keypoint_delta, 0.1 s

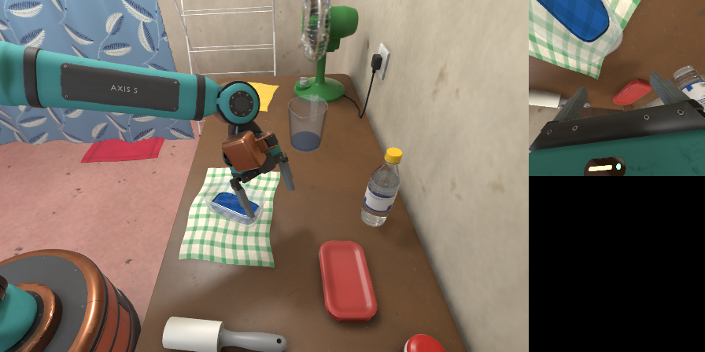R -11 492 434, 28 90 -34, 77 0 64, 110. Camera 601, -4 70 72, 100 5 0

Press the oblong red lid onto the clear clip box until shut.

R554510480465498506503497466
